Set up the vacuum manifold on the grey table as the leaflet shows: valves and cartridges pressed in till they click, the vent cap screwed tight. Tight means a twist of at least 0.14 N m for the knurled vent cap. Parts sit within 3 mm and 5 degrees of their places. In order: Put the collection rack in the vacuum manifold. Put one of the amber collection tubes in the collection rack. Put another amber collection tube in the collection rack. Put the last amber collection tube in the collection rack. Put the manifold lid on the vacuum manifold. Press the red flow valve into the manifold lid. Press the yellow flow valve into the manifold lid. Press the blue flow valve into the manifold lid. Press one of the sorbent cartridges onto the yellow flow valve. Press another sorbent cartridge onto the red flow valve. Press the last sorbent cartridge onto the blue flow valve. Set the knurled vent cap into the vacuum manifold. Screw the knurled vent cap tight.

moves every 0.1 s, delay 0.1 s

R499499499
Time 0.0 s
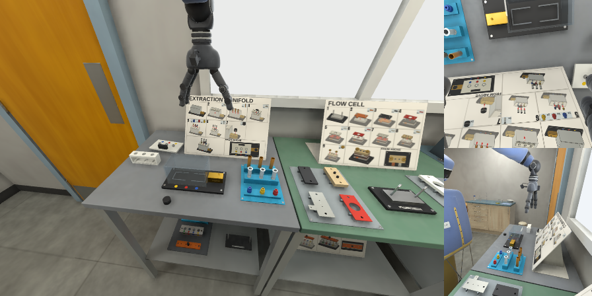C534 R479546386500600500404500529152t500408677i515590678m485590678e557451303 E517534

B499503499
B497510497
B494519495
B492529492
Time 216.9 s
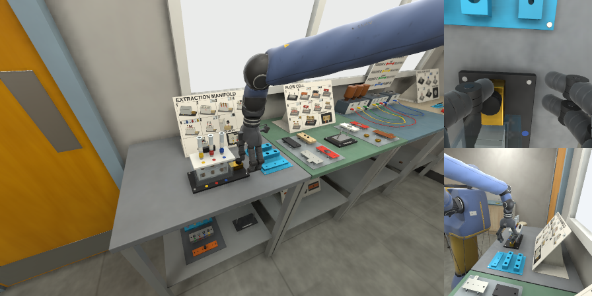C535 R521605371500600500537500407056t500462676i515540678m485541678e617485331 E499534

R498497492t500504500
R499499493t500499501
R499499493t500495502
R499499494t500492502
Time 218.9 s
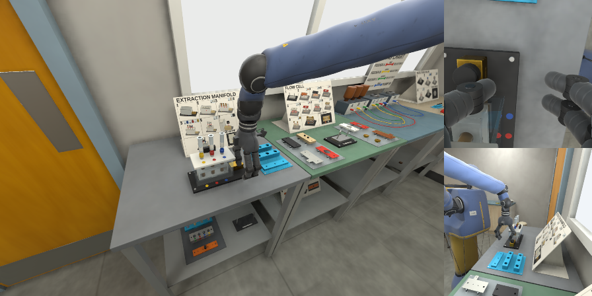C534 R516605363500600500538500408055t500463676i515540678m485541678e615484332 E499534

R493500506t500481501
R494500507t500479502
R495500508t500478502
R496500509t500477502
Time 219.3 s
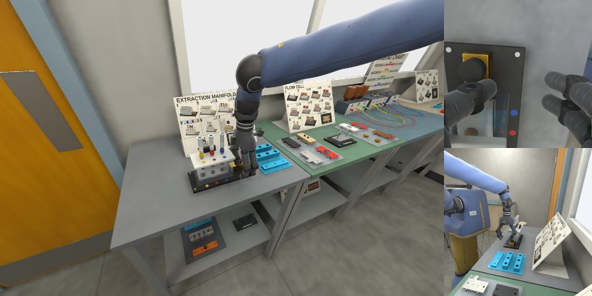C534 R513605364500600500539500408054t500464675i515540678m485541678e613484334 E499534

R498500510t500477501
R499500510t500477501
R501499506
R500498503t500508500
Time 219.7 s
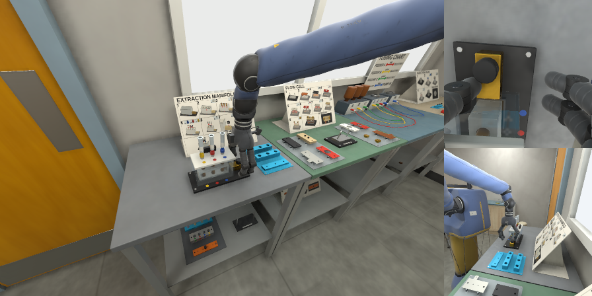C534 R512605367500600500539500408075t500442677i515540678m485541678e611484334 E499534

R500498503t500516500
R500499504t500516500
R501499504t500511499
R503499503t500510499
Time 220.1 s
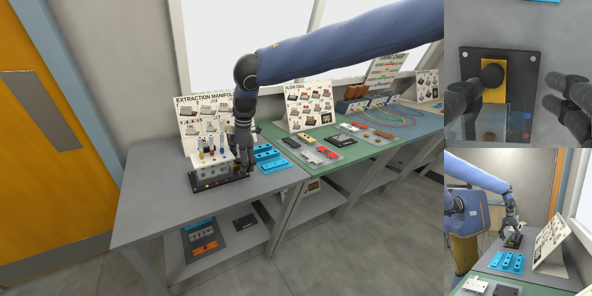C534 R513605369500600500538500408067t500451677i515540678m485541678e611485334 E499534

R505499502t500509499
R506499502t500509499
R507499502t500509499
R508499502t500510499
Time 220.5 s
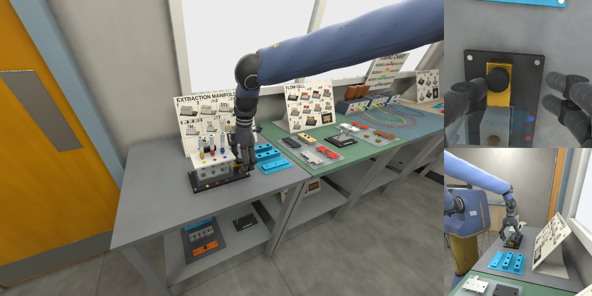C534 R514605371500600500539500408064t500454677i515540678m485541678e612485334 E499534

R507499500t500511498
R507499498t500512498
R506499498
R505499499t500513498
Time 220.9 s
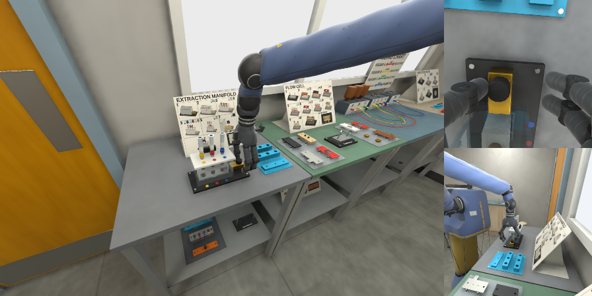C534 R516605372500600500539500408064t500454677i515540678m485541678e614485333 E499534

R503499501t500514498
R500499502t500514498
R499499503e497499501
R499499502
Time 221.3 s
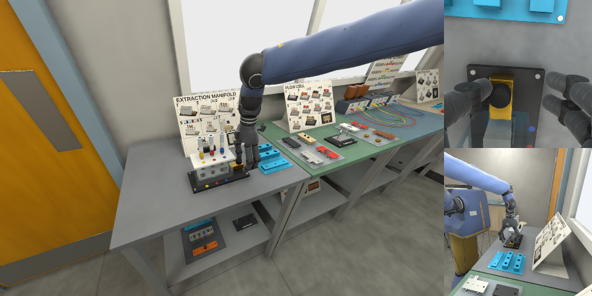C534 R518605374500600500538500408059t500459676i515540678m485541678e615486333 E499534

R499498500
Rt500505499
Rt500503499
Rt500502499
R497499499500497500500t500501500i500492500m500492500
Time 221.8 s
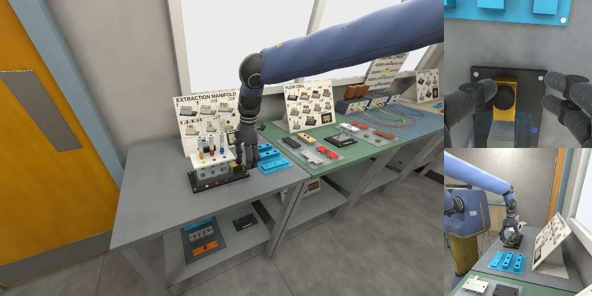C534 R518605375500600500538500407054t500464676i515540678m485541678e614485333 E499534

R495498500500492500500i500499501m500499500
R493498501500487500500t500504500i500498500m500497499
R492498502500484500500t500509499i500497499m500496499
R492499503500483500500t500511497i500494498m500493498
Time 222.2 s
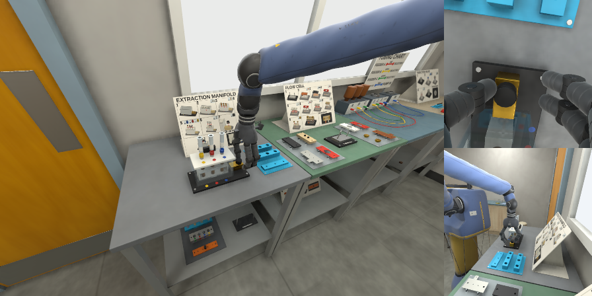C534 R516605375500600500547500412051t500464676i515537678m485537678e612484334 E499534

R492499503501483500500t500510498m500494499
R493498503501484500500t500511498i500493499m500493499
R493498502500485500500i500494500m500494500e493496501
R494498501500489500500t500508499i500494500m500494500
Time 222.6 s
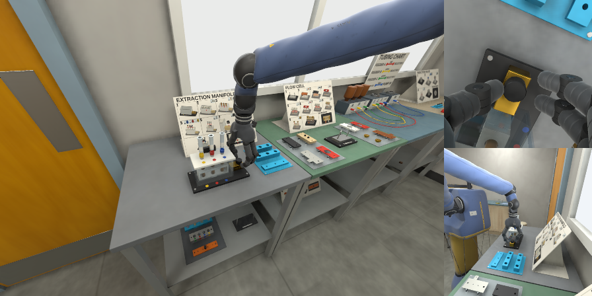C534 R514605377500600500567500426035t500473674i515531676m485531676e609484335 E499534

Rt500506499i500495500m500495500
Rt500490503i500502502m500503502
R500499499500499500500t500487504
Rt500486503
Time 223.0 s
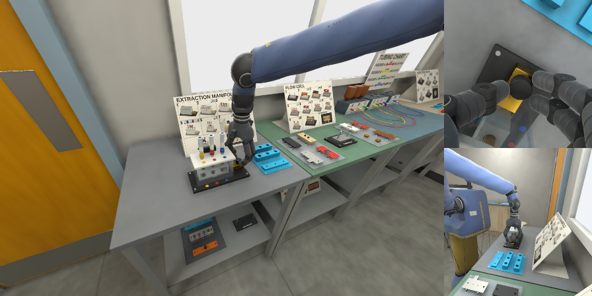C534 R512605378500600500574500433025t500478674i515526677m485525677e607482335 E499534

Rt500496500
Rt500507499i500495500m500495500
Rt500507499
Ri500495500m500494500
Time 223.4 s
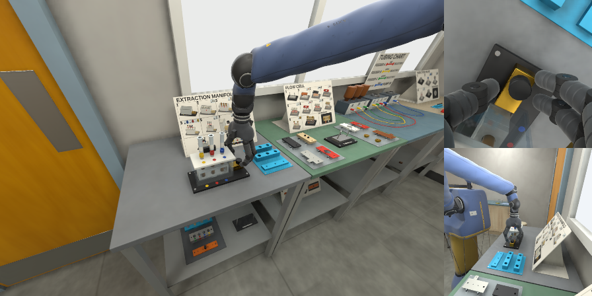C534 R512605378500600500575500434038t500468677i515528678m485529678e607482335 E499534

Rt500505500i500495500m500494500
Rt500505500i500495500m500495500
Ri500495500m500494500
Rt500505500i500495500m500494500
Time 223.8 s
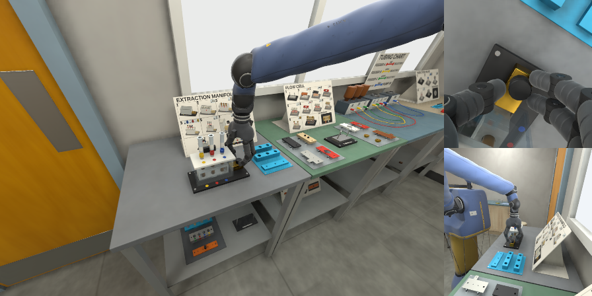C534 R512605378500600500575500434023t500475677i515522678m485521678e607482335 E499534

Rt500505500i500498500m500499500
Rt500503499i500497499m500496499
Rt500512495i500490496m500489495
Rt500520491i500483493m500481493
Rt500522489i500481492m500480491
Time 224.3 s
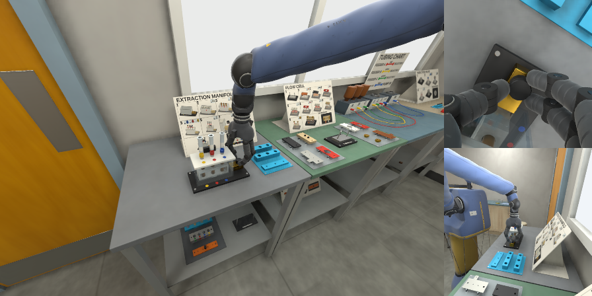C534 R512605378500600500575500434017t500479676i515519678m485519678e607482335 E499534

Rt500522490i500481493m500480492
hold
R499498499500503500500
R499498500500508500500t500520492i500484494m500482494
R499498500501511500500t500515494i500487495m500486495
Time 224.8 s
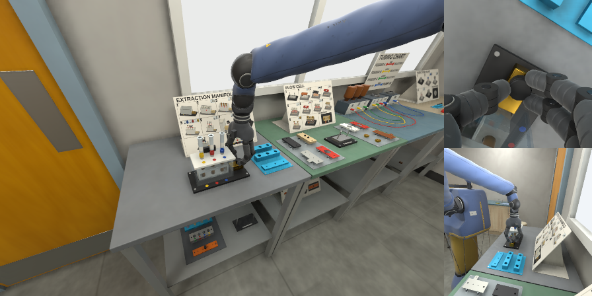C534 R512605378500600500573500431015t500480676i515518678m485518678e607482335 E499534

R499498499501512500500t500517493i500486495m500484494
R499499499500513500500t500520492i500484494m500482493
R499499500500513500500t500522490i500482493m500480492
R499498500500512500500
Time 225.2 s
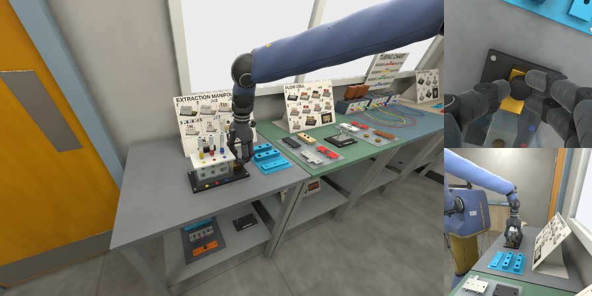C534 R512605378500600500559500420015t500480676i515518678m485518678e608484336 E499534

R499498499500508500500
R499499499500506500500
R499499499500500500500
hold
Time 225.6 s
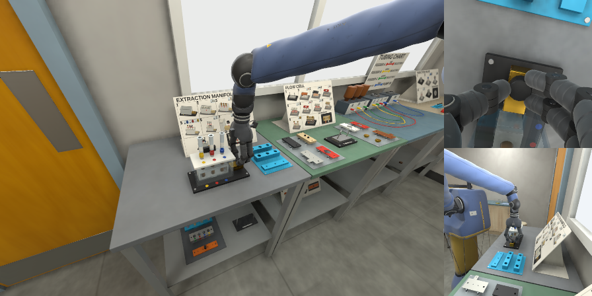C534 R513605378500600500551500414015t500480676i515517678m485518678e608485336 E499534

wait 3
Rt500520492i500485494m500482493
Rt500509497i500493498m500492498
Rt500499500i500501500m500501500
Rt500498500i500502500m500502500
Rt500497500i500503500m500503500
Rt500497500i500504500m500503500
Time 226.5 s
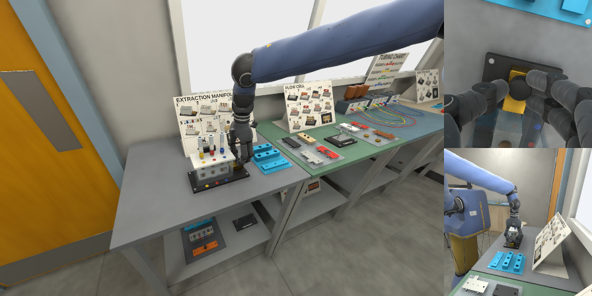C534 R513605378500600500553500415019t500478676i515519678m485521679e608485336 E499534

Rt500490500i500511500m500510500
Rt500492500i500513500m500510499
Ri500509500m500507499
Ri500503500
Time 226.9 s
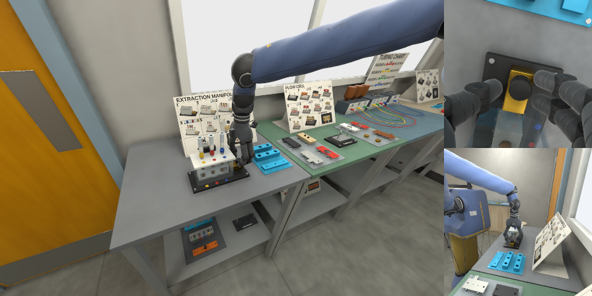C534 R513605378500600500553500415038t500469676i515530678m485529678e608485336 E499534

R499498499
R499494499
R499487499
R499479499
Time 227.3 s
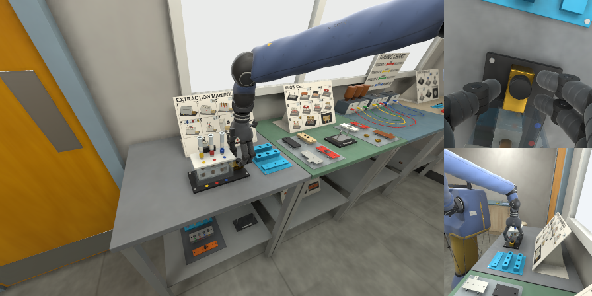C534 R513604378500600500553500415040t500468676i515531678m485531678e608484336 E499534

R500473498
R504469498e504486487
R510465497e508484482
R515461496e512484479
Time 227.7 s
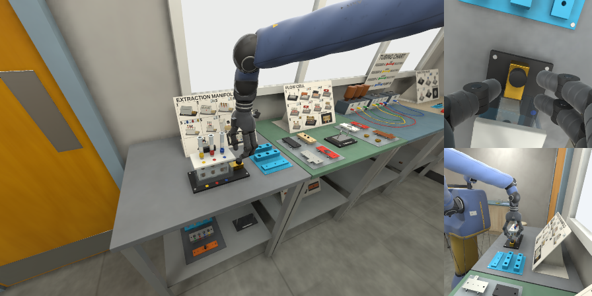C534 R514592378500600500552500415040t500468676i515531678m485531678e610479331 E499534

R520458496e515484477
R522456496e516484475
R522456496e514484475
R521457496e512485476
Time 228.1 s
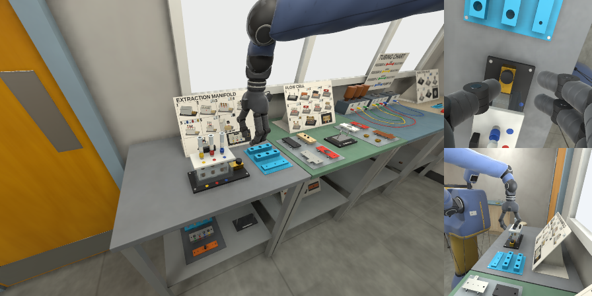C534 R523574377500600500553500415040t500468676i515531678m485531678e616472321 E499534

R521459496e509486477
R516468496e504484478
R510478497e497481479
R504487499e495485486
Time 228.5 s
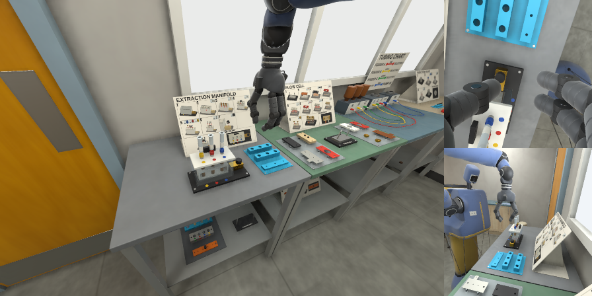C534 R531559375500600500553500415040t500468676i515531678m485531678e620465310 E499534

Re498494495
hold
hold
hold
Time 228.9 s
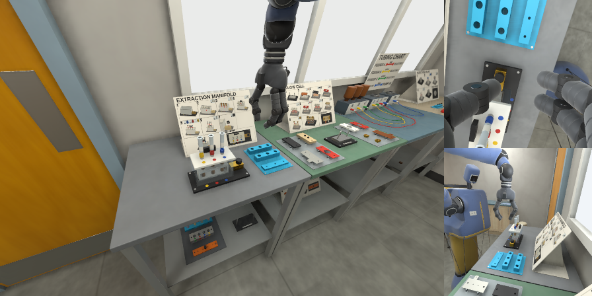C534 R532557376500600500552500415040t500468676i515531678m485531678e619461306 E499534

R499498498
hold
hold
hold
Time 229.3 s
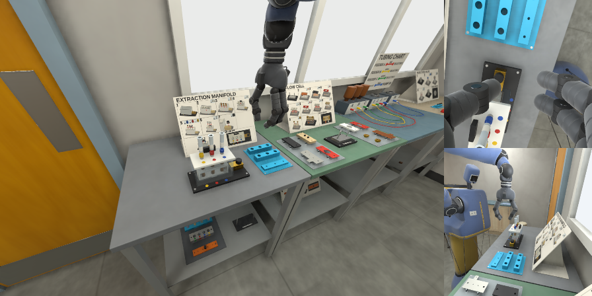C534 R532557375500600500552500415040t500468676i515531678m485531678e618461306 E499534

hold
hold
hold
hold
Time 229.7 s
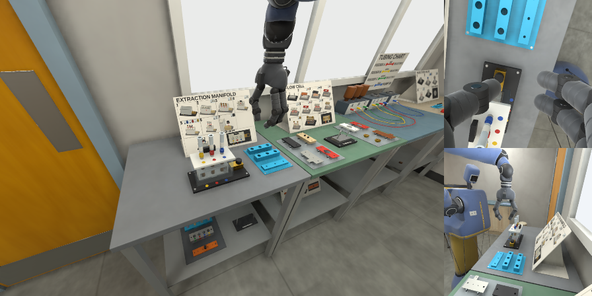C534 R532557376500600500552500415040t500468676i515531678m485531678e618461306 E499534

hold
hold
hold
hold
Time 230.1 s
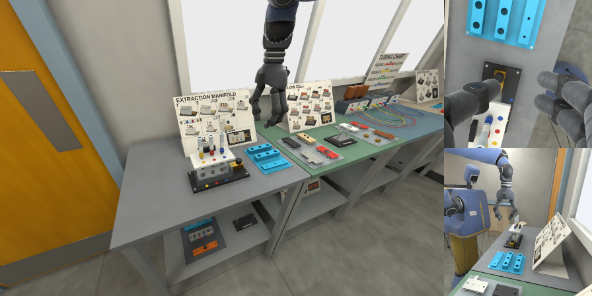C534 R532557376500600500552500415040t500468676i515531678m485531678e618461306 E499534

done
